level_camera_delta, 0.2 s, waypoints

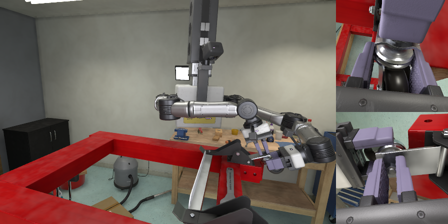R 376 278 682, 40 91 -13, -87 42 25, 14. L 402 322 673, -86 42 28, 31 0 95, 44. Base. Camera 1607, 1 20 98, 100 -3 0

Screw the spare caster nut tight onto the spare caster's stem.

R499500500520545494486 L499500500500500500490 B500500500
